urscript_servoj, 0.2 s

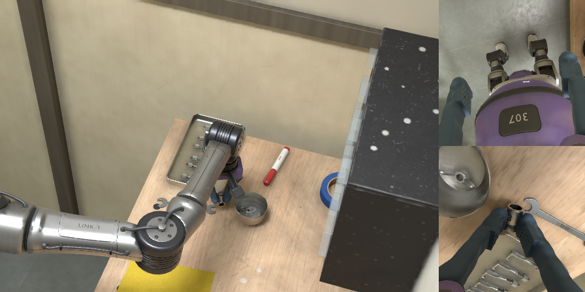R joints 58 77 -61 75 -96 86 -28, 449 -618 926, 0 0 -100, -41 91 0, 13. L joints 112 7 -87 96 -68 93 -90, 375 -36 1141, 0 0 -100, 0 -100 0, 100. Torso joints 262. Camera -590 -860 2342, 64 16 -76, 29 -96 4
servoj([1.0123, 1.3462, -1.0640, 1.3099, -1.6744, 1.5020, -0.4835]) # right
rq_move(222) # right
servoj([1.9545, 0.1308, -1.5190, 1.6761, -1.1814, 1.6274, -1.5724]) # left
rq_move(0) # left
set_torso([0.262])

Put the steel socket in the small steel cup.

servoj([1.0746, 1.3443, -1.0363, 1.2806, -1.6955, 1.6026, -0.4876]) # right
rq_move(255) # right
servoj([1.9544, 0.1297, -1.5193, 1.6745, -1.1816, 1.6275, -1.5730]) # left
